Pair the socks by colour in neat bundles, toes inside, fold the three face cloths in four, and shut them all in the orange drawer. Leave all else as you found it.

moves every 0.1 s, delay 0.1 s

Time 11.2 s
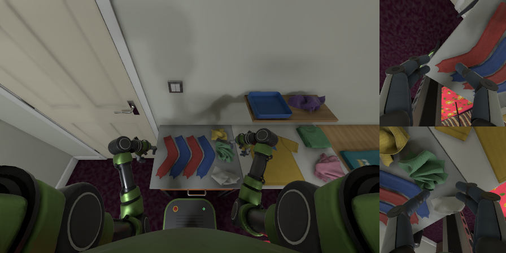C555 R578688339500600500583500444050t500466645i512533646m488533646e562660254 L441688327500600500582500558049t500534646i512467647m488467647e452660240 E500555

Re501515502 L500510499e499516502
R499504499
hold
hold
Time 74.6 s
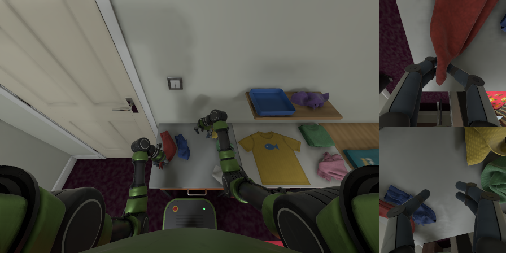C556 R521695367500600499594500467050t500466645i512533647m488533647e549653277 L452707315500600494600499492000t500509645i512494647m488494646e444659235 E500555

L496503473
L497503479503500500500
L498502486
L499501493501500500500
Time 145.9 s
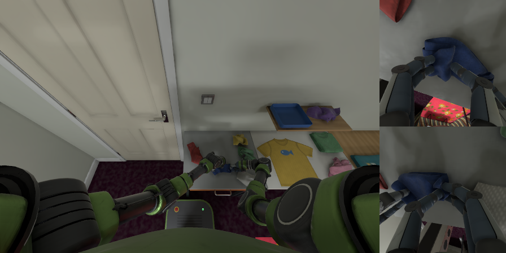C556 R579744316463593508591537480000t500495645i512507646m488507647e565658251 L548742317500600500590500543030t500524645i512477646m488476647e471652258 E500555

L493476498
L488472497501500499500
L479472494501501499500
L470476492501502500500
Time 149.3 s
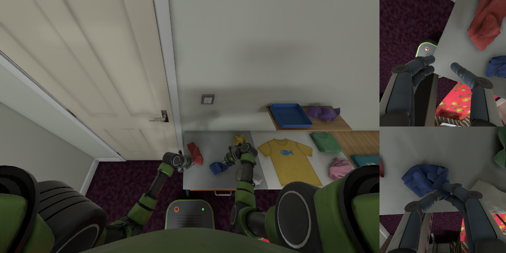C556 R565728320502600500600498507000t500495645i512507646m488507647e555659239 L490721309501600500593500537030t500524645i512477646m488476647e439658223 E500555

R475502499502488489500 L475496500
R476505498502488488500 L476496500
R477507496502489489500 L477496500
R479510496503490489500 L479496500
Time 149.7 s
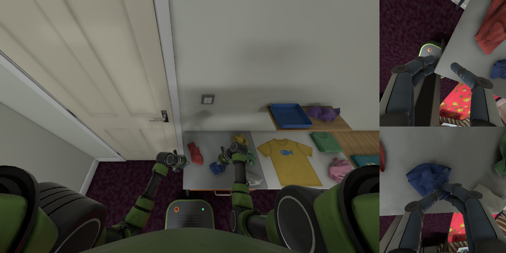C556 R557729319516599504596483522000t500495645i512507646m488507647e554659236 L481719309501600500593500536030t500524645i512477646m488476647e440658220 E500555

R480513494503491490500 L481497500
R482515493503492490500 L483497500
R483516493503493491500 L485498500
R485515493503493491500 L487498500
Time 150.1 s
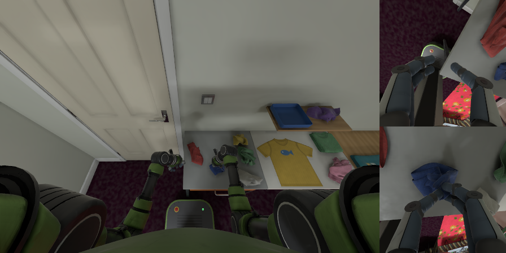C556 R550733318527596509591471531000t500495645i512507646m488507647e555659233 L475718309501600500593500536030t500524645i512477646m488476647e441658219 E500555

R487513494503494493500 L489498500
R490510495502496495500 L491498500
R494507496
hold
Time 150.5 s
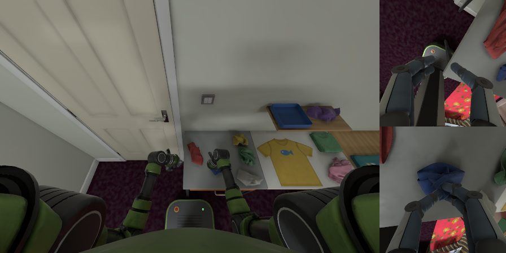C556 R547737317534593514586463535000t500495645i512507646m488507647e556659232 L471718309500600499593500537030t500524645i512477646m488476647e442658218 E500555

hold
hold
R500499499
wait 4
R501499499
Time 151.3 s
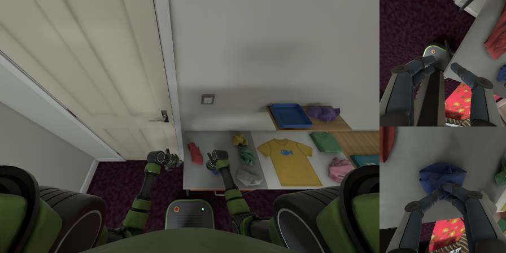C556 R546738316534593514586463535000t500495645i512507646m488507647e556659232 L471718310500600500593500537030t500524645i512477646m488476647e442658218 E500555

hold
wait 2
R498503499499499504500
R496506498497499509500
R495509498495499512500
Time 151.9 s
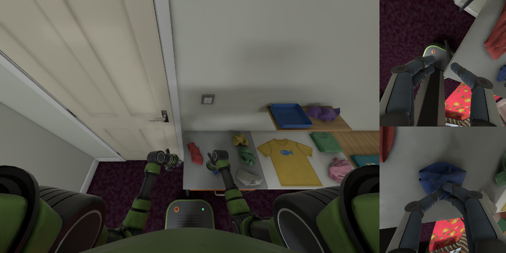C556 R546738316532594513587465536000t500495645i512507646m488507647e555659232 L471718310500600500593500537030t500524645i512477646m488476647e442658218 E500555

R495509498495499512500
R496507499496500509500
hold
R499501499
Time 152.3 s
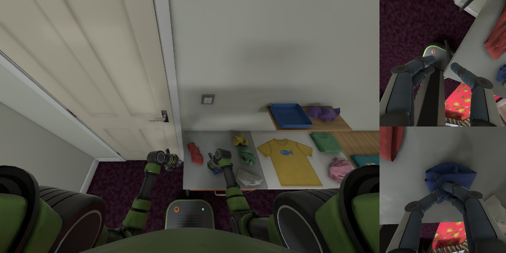C556 R544741316521597508590477538000t500495645i512507646m488507647e555659235 L471718310500600500593500537030t500524645i512477646m488476647e442658218 E500555

R500500498500500501500
hold
hold
hold
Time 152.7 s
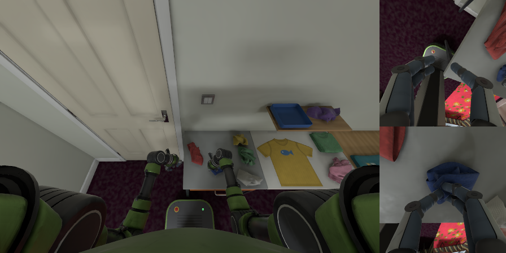C556 R544741315520598508590479538000t500495645i512507646m488507647e555659235 L471718309500600500593500537030t500524645i512477646m488476647e442658218 E500555

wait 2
Rt500528482i500479489m500476487
Rt500512492i500492495m500491494
Rt500488499i500512500m500512499
Rt500475500i500521500m500522499
Rt500472501i500523501m500524500
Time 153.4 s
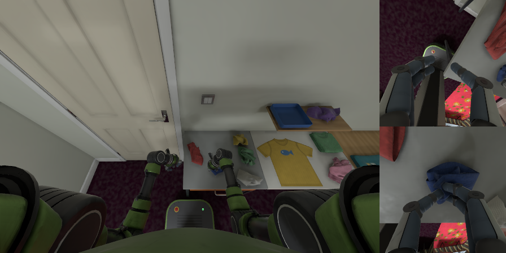C556 R544741315520598508590479538010t500487644i512515646m488514646e555659235 L471718310500600500593500537030t500524645i512477646m488476647e442658218 E500555

Rt500480501i500516501m500517500
Rt500493500i500506500m500507500
Ri500501500m500501500
Rt500502500
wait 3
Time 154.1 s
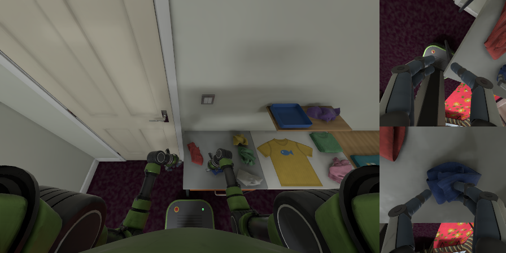C556 R544741315520598508590479538042t500470645i512529646m488529646e555659235 L471718310500600500593500537030t500524645i512477646m488476647e442658218 E500555

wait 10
R499494499t500501500i500499500m500499500
R498487499500501502500t500504500i500495500m500496500
R498479500499502503500
R497474500499504505500t500504500i500495500m500496500
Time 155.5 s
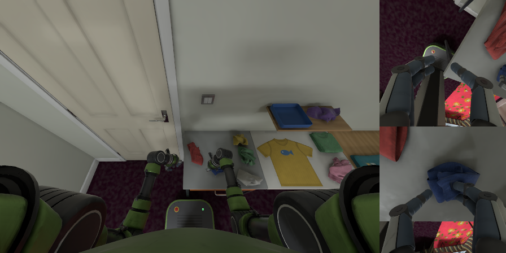C556 R544738315518598508591480537037t500473645i512526646m488527646e555659234 L471718310500600500593500537030t500524645i512477646m488476647e442658218 E500555

R497473503499507506500t500504500i500496500m500496500
R497474505499509506500t500501500i500501500m500499500
R497478510499512506500t500507498i500495499m500495499
R498482514499515506500t500501500i500499500m500498500
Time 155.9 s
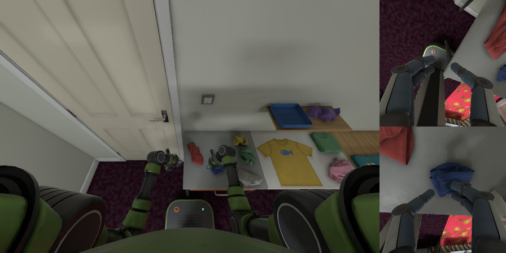C556 R543730317512599505595487529031t500476645i512524646m488524646e555659234 L471718310500600500593500537030t500524645i512477646m488476647e442658218 E500555

R498486517499517506500t500507498i500494499m500495499
R498488518499518505500t500498502i500500501m500500501
R498489518499519505500t500505499i500495499m500496499
R498489518500519505500t500497502i500502501m500501501
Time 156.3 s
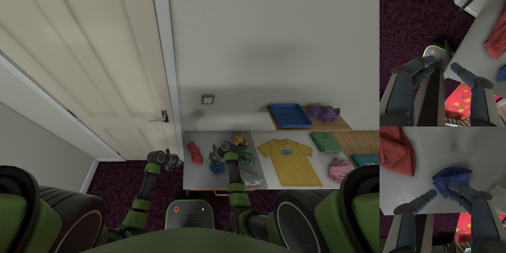C556 R542726323507600502599493510024t500479645i512520646m488521646e555659238 L471718310500600500593500537030t500524645i512477646m488476647e442658218 E500555

R498490517500518505500t500498501
R499491516500517505500
R499492513500513504500t500498500
R499494511500510503500
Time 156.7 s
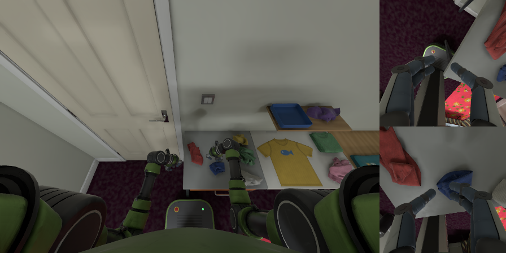C556 R541723328502600500600498491027t500477646i512522647m488521647e555659241 L471718309500600500593500537030t500524645i512477646m488476647e442658218 E500555

R499496506
hold
hold
hold
